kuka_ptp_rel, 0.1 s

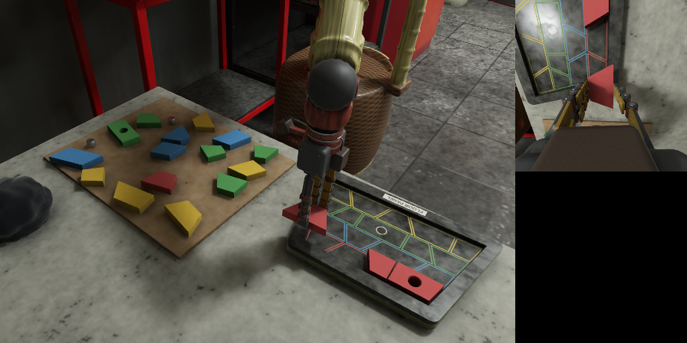R joints -29 23 27 79 -1 51 -67, 590 306 104, 1 -1 -100, 99 11 1, 50. Torso joints 107. Base. Camera 1138 609 709, -60 -49 -64, -65 76 2

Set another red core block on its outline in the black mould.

PTP_REL {A1 -1.80, A2 1.20, A3 -0.28, A4 -1.17, A5 -0.12, A6 -0.06, A7 2.35}
GRIP(44.5)
